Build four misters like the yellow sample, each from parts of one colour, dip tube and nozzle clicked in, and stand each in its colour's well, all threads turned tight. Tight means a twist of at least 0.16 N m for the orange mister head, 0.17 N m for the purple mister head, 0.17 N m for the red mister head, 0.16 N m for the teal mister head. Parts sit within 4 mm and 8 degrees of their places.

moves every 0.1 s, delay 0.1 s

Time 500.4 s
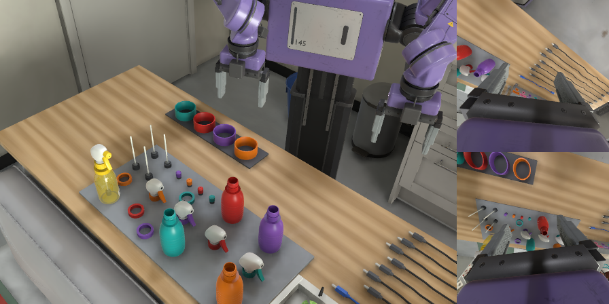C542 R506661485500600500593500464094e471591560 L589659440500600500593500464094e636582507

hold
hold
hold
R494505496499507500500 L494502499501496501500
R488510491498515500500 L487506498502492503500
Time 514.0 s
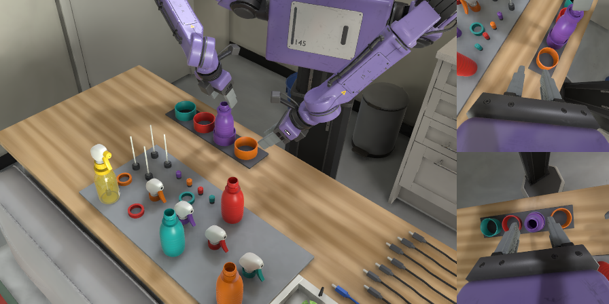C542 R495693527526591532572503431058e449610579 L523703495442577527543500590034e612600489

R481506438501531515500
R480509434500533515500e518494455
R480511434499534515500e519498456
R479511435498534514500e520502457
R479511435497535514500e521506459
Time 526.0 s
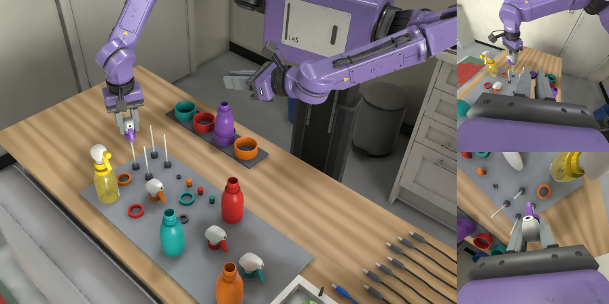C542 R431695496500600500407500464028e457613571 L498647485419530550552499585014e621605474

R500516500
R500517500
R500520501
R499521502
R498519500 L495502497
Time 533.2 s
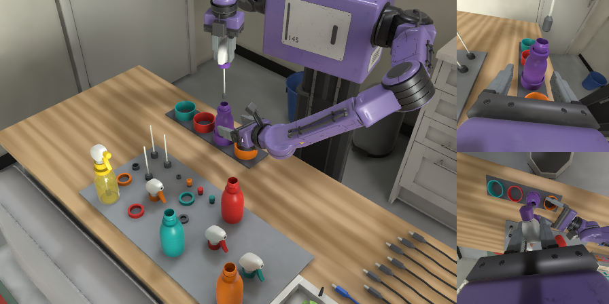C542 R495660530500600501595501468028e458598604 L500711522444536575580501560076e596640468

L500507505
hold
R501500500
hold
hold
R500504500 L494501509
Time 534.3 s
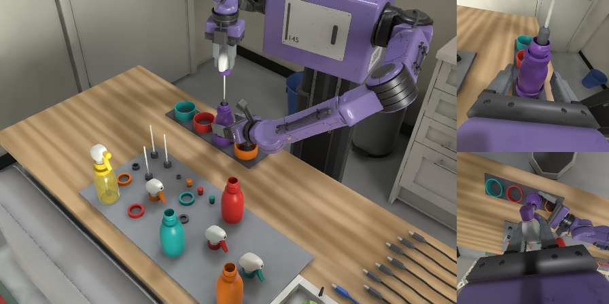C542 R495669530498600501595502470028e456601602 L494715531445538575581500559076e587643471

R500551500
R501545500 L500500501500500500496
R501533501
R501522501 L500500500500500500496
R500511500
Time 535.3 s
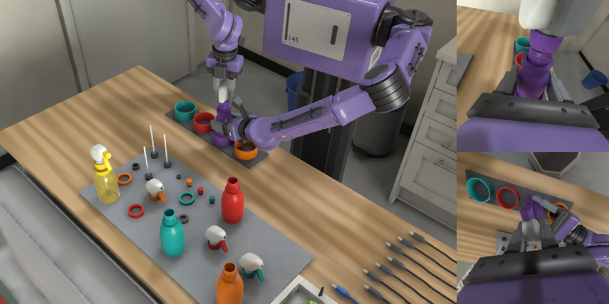C542 R495691530498600500595502470028e453606596 L493715533445538575581500559057e586643472

hold
L500500500500500500496
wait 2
R500502500 L500500500500500500506
R500504500
R500506500
R500507500
R500507500
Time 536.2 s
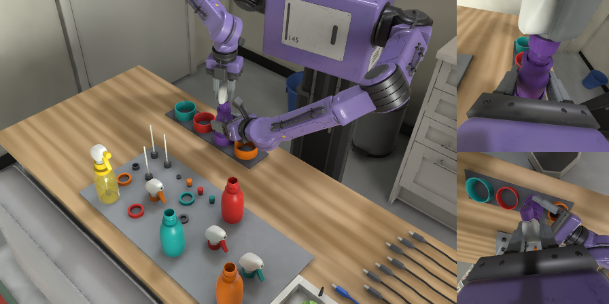C542 R495692530498600501595502470028e453607595 L493715533445537575581500559057e586643472

R500506500500502500500
R500504500500513500500
R500503500500526500500
R500503500500542500500
R500503500500553500500
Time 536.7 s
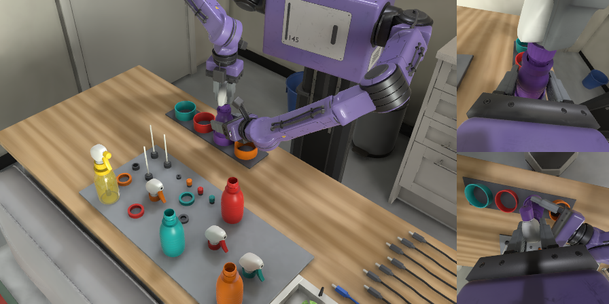C542 R495694530499600501587502451028e452608594 L493715533445537575581501559057e586643472

R500503500500559500500
R500503500500561500500
R500503500500561500500
R500503500500561500500
R500503500500562500500
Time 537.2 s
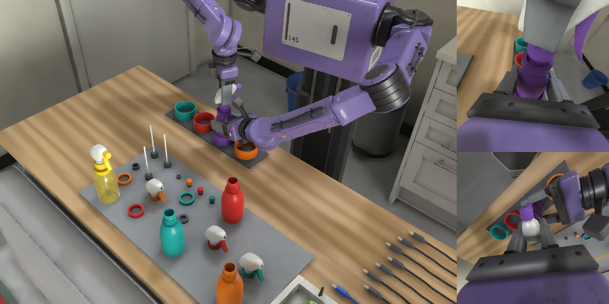C542 R495694530500600502515502401028e452609594 L493715533445537575581500559057e586643472

R500503500500562500500
R500503500500562500500
R500503500500561500500
R500503500500561500500
R500503500500561500500
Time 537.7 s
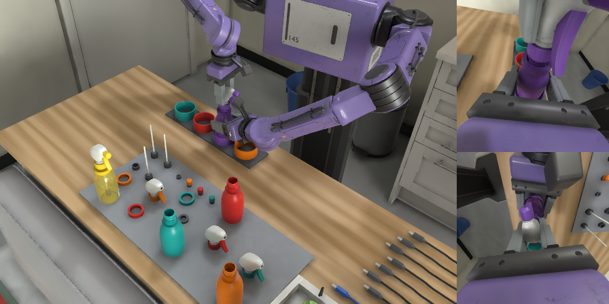C542 R495694530501600501427502431028e451611595 L493715533445537575581500559057e586643472

R500503500500562500500
R500503500500562500500
R500503500500562500500
R500503500500561500500e500501500
R500503500500561500500
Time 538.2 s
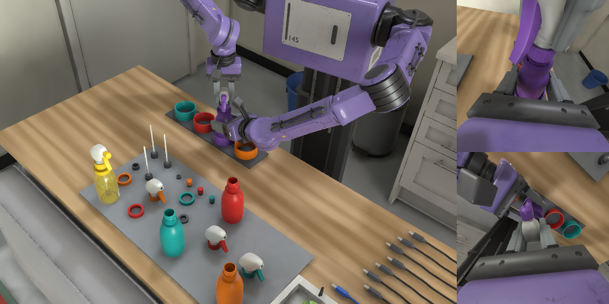C542 R495694530502600500402502521028e450612596 L493715533445538575581500559057e586643472

R500503500500561500500
R500503500500562500500
R500503500500562500500
R500503500500561500500
R500503500500561500500
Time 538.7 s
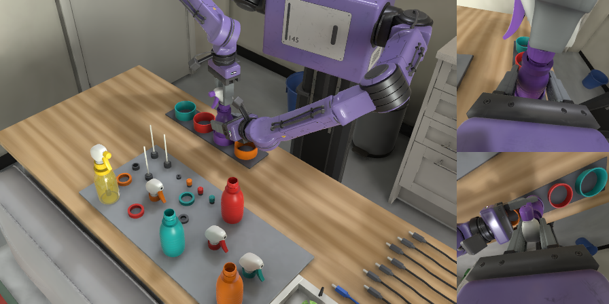C542 R495694530501600498461502592028e449613596 L493715533445538575581500559057e586643472

R500503500500561500500
R500503500500560500500
R500503500500553500500
R500503500500543500500
R500503500500526500500
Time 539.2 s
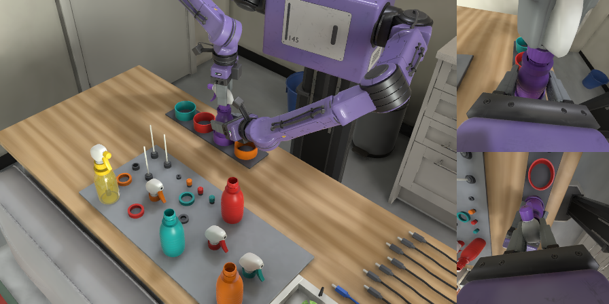C542 R495695530499600498547502588028e449614596 L493715533445538575581501559057e586643471

R500503500500512500500
hold
hold
hold
R500503500501501500536
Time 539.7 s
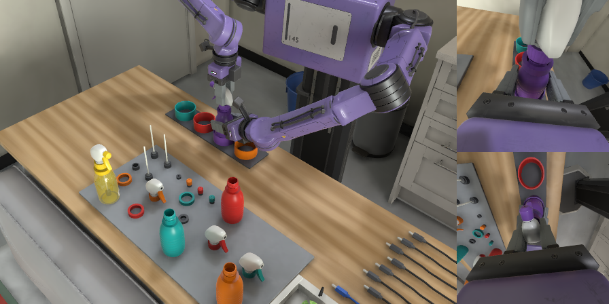C542 R495695530499600499561502579028e449614595 L493715533445537575581501559057e586643471

hold
hold
hold
R500493500499493500500
R500481500499482500500
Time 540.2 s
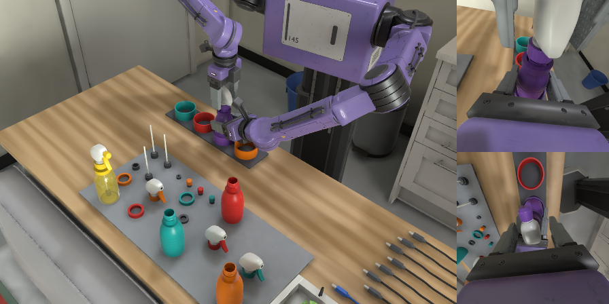C542 R495695530499600499560501580064e449614595 L493715533445538575581500559057e586643472

R500471500500468500500
R500466500500454500500
R500469500500444500500
R501477500500437500500
R501486500500435500500
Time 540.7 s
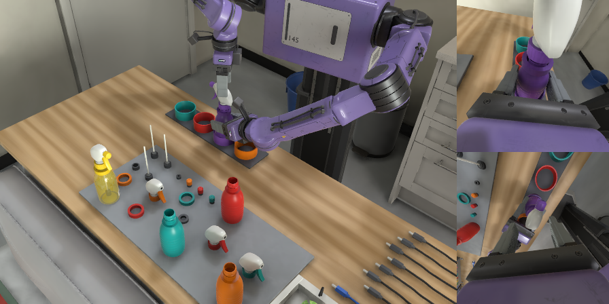C542 R495682530500600498492502600064e451610600 L493715533445538575581500559057e586643472

R500494500501434500500
R500498500500434500500
R500500500500434500500
R500500500500434499500
R500500500500435500500
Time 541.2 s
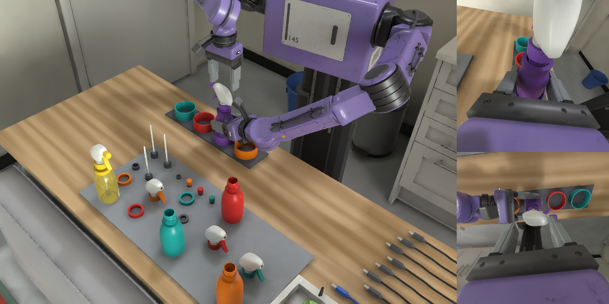C542 R495680530501600499410502544064e451609600 L493715533445538575581500559057e586643472

R500503500500436500500
R500508500500438500500
R500517500500440500500
R500527501500442500500
R500531501500449500500
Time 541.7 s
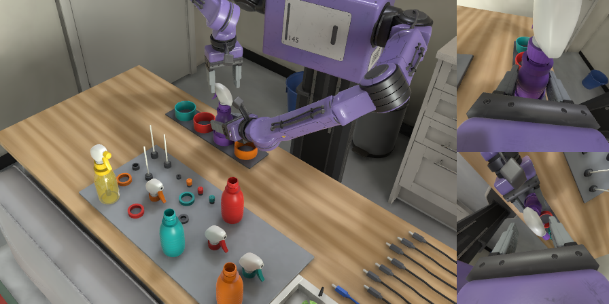C542 R495686530501600501413501450064e451610598 L493715533445538575581500559057e586643472

R500530501500461500500
R500522500500475500460
R500512500500488500460
R500504500500496500460
R500501500500499500471
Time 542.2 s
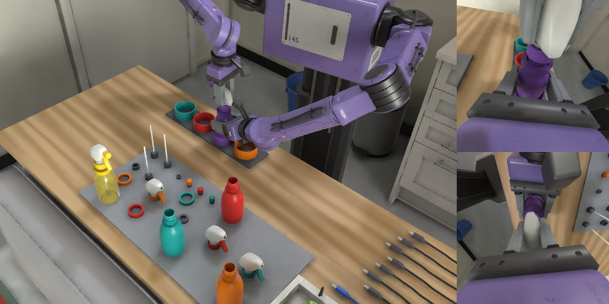C542 R495694530501600501439502421028e450612595 L493715533445538575581500559057e586643472

hold
hold
R500501500500508500500
R500502500500520500500
R500503500500535500500
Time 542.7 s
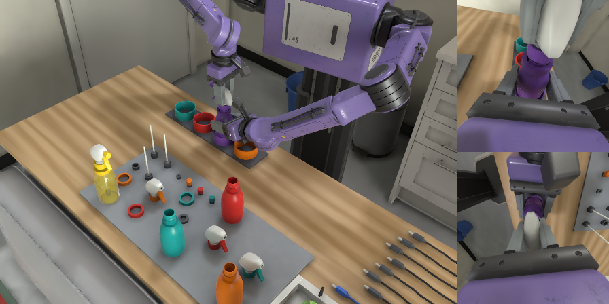C542 R495694530501600501433502426028e450612595 L493715533445538575581500559057e586643472

R500503500500549500500
R500504500500558500500
R500504500500563500500
R500504500500564500500
R500504500500564500500
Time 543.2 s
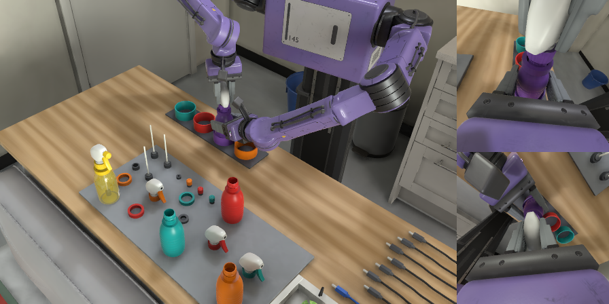C542 R495695530502600500400502503028e449614596 L493715533445538575581500559057e586643472

R500504500500563500500
R500504500500563500500
R500504500500564500500
R500504500500564500500
R500504500500564500500
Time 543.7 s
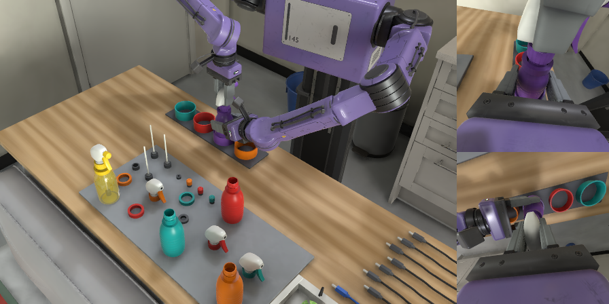C542 R495695530501600498447502585028e448616596 L493715533445538575581501559057e586643472

R500504500500564500500
R500504500500564500500
R500504500500563500500
R500503500500560500500
R500503500500555500500
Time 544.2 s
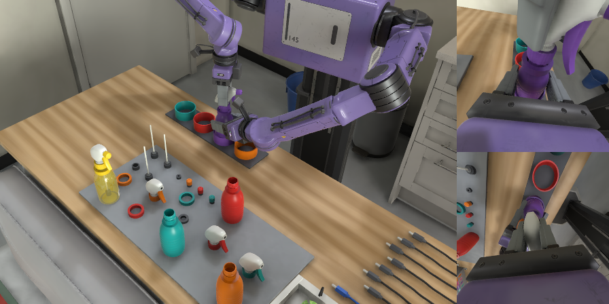C542 R495695530499600499539502592028e448617596 L493715533446537575581500558057e586643472

R499503500500546500500
R499503499500537500500 L498500499500498500506
R498503500500526500500
R499503500
hold
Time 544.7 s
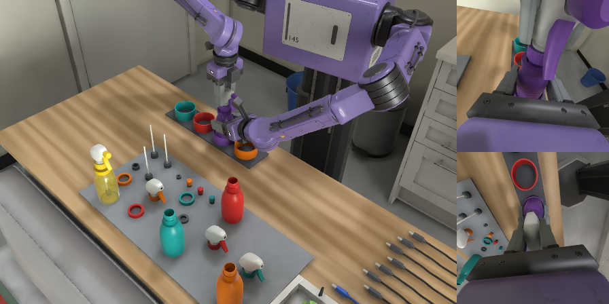C542 R495695530499600499577502564028e447618595 L493715533447538576582500557057e585643472

hold
hold
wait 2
L499500499500498500520
hold
hold
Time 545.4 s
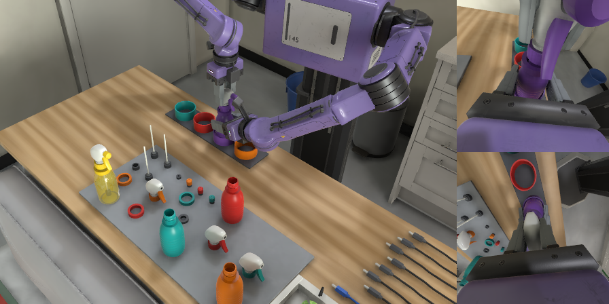C542 R495695530498600499578502562028e447618595 L493715533446538576582500558075e586643472

hold
R499503500501495500500
R499501500501484500500
R499501500500469500500
R500501501500456500500
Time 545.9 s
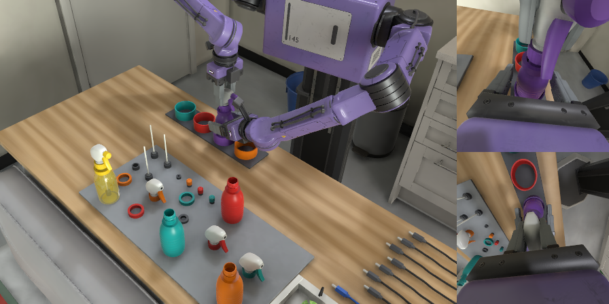C542 R495695530499600499571502571028e447618595 L493715533445538575581500559076e586643472

R500501501500448500500
R500501501501445500500
R500501500501444500500
R500501500500443500500
R500501500500448500500
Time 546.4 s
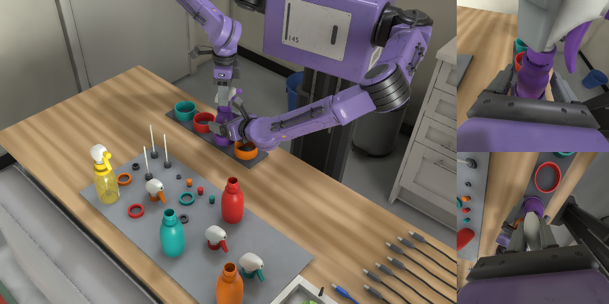C542 R495695530500600498496502600028e448616596 L493715533445538575581500559076e586643472

R500502501500458500500
R500503501500472500500
hold
R500503500501495500500
hold
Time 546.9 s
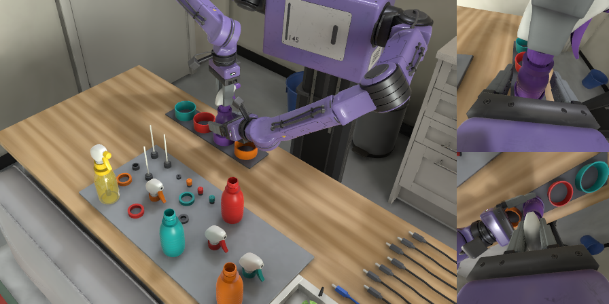C542 R495695530501600498448502586028e448616596 L493715533445538575581500559076e586643472

L499500500
hold
R499503501500500500531
hold
hold
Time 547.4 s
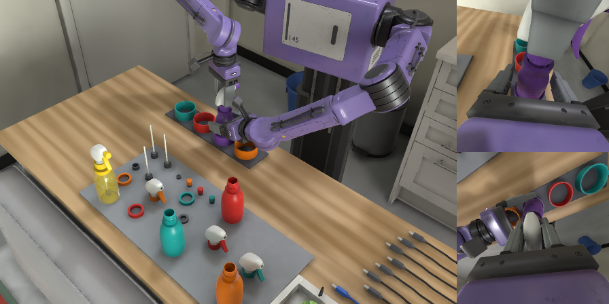C542 R495696530501600499447502585052e448616596 L493715533445538575581500559076e586643472

R500499499500501500500
R501494500 L504499496
R501487500 L510498488
R501476500 L517495477500499500500
R500464500 L523492469500499499500
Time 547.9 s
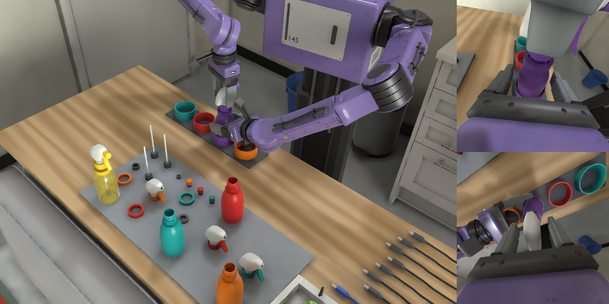C542 R495692530501600499448502586059e449615597 L496714529445538575581500559076e589642470

R498460498499499500500 L523487465500497498500
R495464496497496501500 L517480468499494496500
R489474492496494501500 L510474465498489494500
R482481488495493501500 L505470456497485492500
R473488483494492501500 L503470444496482492500
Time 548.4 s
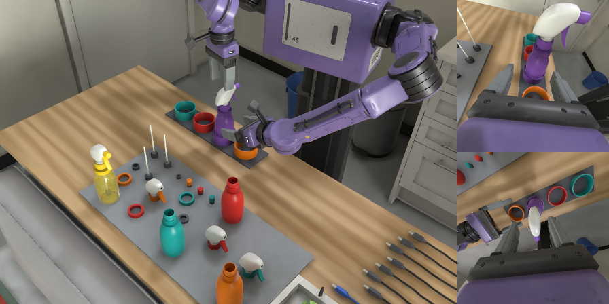C542 R492677528500600494443505582059e450611603 L503705512439543566572497569076e601629467

R465493477493491502500 L500473436496481492500
R458498472492489503500 L499476433497480492476
R454503469491488504500 L496479431497479492500
R453506469491488504495 L495481431497479493500
R453508469490488505500 L494482430497479494500
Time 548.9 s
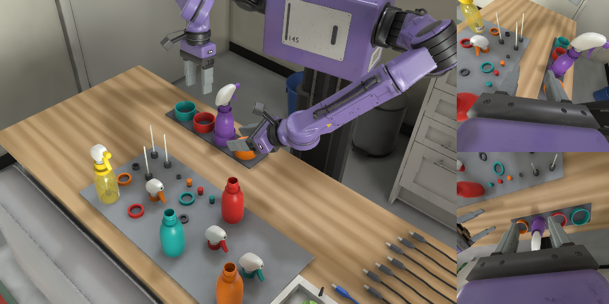C542 R473676515498598482430512570054e448614605 L502694482427554542546493588052e608614471

R453509470490488505500 L495482430497479495500
R453510469490488505500 L496482429497478495500
R453510469490489506500 L496482430498478496500
R453511469490489506500 L495482430498478496500
R454513469490489506500 L495482430498478497500
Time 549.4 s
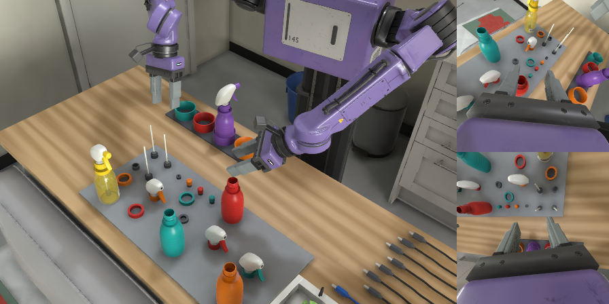C542 R452680501496594467417515554054e447619603 L500686450422561514513494599052e606607475

R455515470491489507500 L495481429497478498500
R458520472491489507500 L496481429497478499500
R461525474491489507500 L497482429497477499500
R466531477491489507500 L497485430498477500500
R470536480491490508500 L496489429497478501500
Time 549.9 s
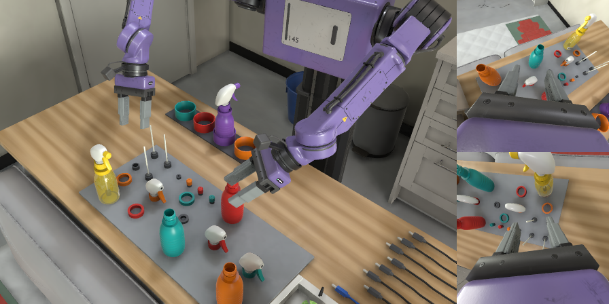C542 R433690489494588454408512536054e445626596 L499677417424563485478497598052e596607478

R476541483491490508500 L496498433497479502500
R482545486491491508500 L497510439497480502500
R488546490491491508500 L498522450497481502500
R494545493492492507500 L499531464497484502500
R498539496493493506500 L500533478498487502500
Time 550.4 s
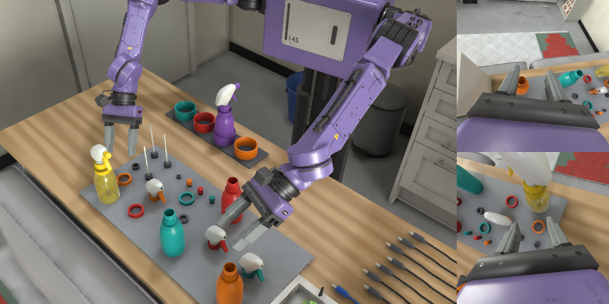C542 R424710483491581442402504521054e444636593 L498682391430560460450500587052e584622476

R500530498495494505500 L500531489498489502500
R501520499496496504500 L501524495499492502500
R501511500 L501515498499495501500
R500505500 L501508499
hold
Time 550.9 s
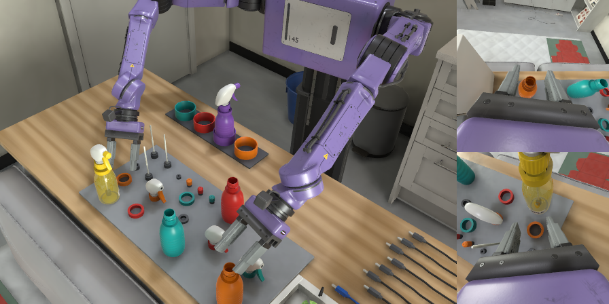C542 R424719482490577437401500515054e444641592 L498691388434558452441500581052e582628476

hold
hold
R501511500 L500511501
R501521500 L500521500
R500527500 L500528500
R500525500 L500525498
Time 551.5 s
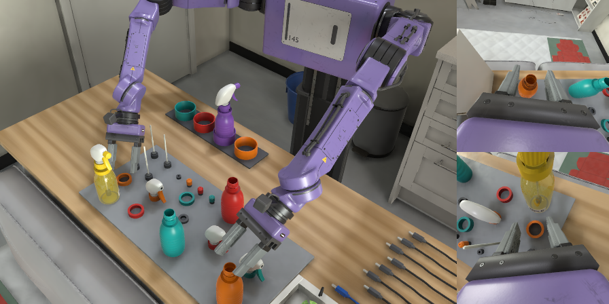C542 R424723483490577437401500515054e444643590 L498696388434558452441500581052e582633475

R500516500 L501516499
R500507501500499500483 L501507500500500500471
R500501501
R500500501500500500500 L500500501
hold
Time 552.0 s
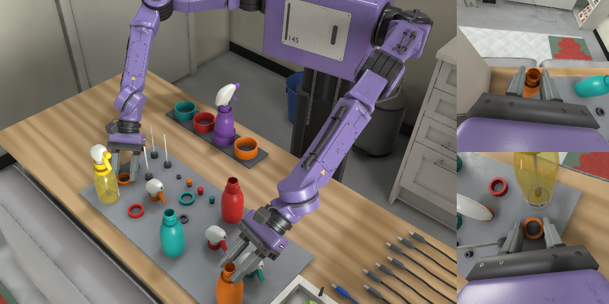C542 R424729483491577437401500515042e444645589 L498701388434558452441500581027e582636474

R500499500 L500499500
R500492500 L500489501500501500496
R500483500 L500477502500502499500
R500469500 L500460506500507497500
R501458500 L501448512501512495500
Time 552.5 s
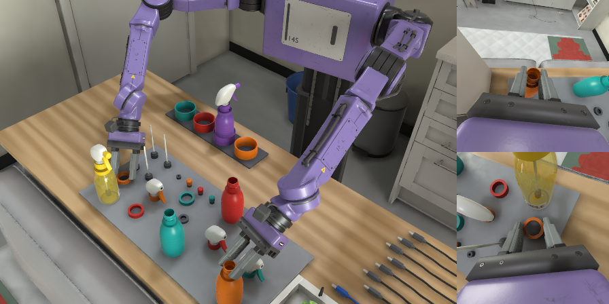C542 R424725482490577437401500515042e444643591 L498697388434558453442500582027e582630475

R501450501500502500500 L502441522502517494500
R502447501501504500500 L503441533502519494500
R504447502502508499500 L504449546502520494500
R507449504503512499500 L505459557502520495500
R512455506503514499500 L506471568502521495500
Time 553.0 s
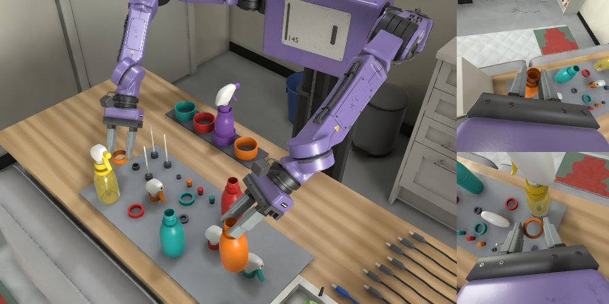C542 R425703483487578438402501522042e444632596 L498672401429565472466503594027e589608480

R516462507502514499500 L507480574502521495500
R520472508502513499500 L507488578502522496500e528465515
R523481508502511499500 L507492579502522497500
R529492510502511500500 L507493579502522498500
R535501512502512500500e501495501 L507494579502522498500
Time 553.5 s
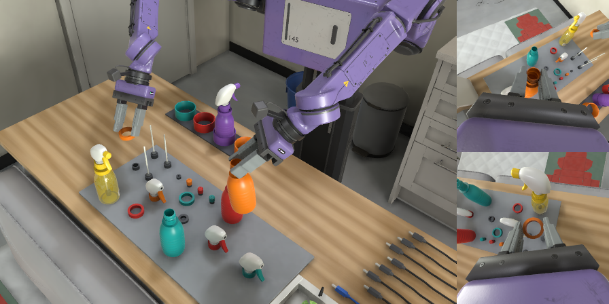C542 R433688486476580445409501541042e445624598 L502664435428569497498502600027e601592488

R540507515501514500500e501497497 L508493579503522499500
R541509515501514500500e502495492 L508493580503522499500
R537510514501513500500 L508493579503522500500
R530508511501511500500 L508494579502523501500
R519505506 L508495579503522502500
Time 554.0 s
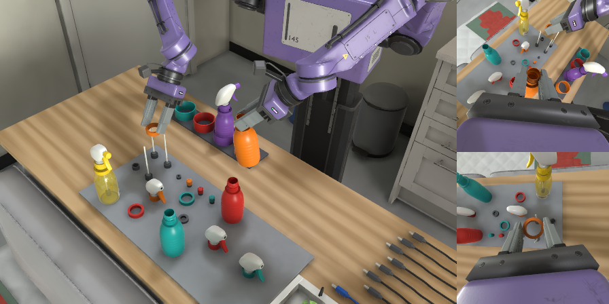C542 R450691493465581452419500559042e446622595 L505661470432570522531499595027e610585493

L508498579503522503500
R502501501 L508507575503521503500
L507518570503521504500
L507533559504520504500
L506545547504519505500
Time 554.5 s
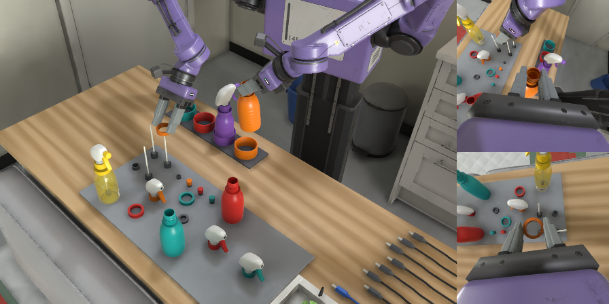C542 R454692494463581454422500562042e446621594 L509664504440566546560498580027e612586491

L505553532504518505500
L503553519504516505500
L503544510503513504500
L502533505502509504500
L501520503501505502500
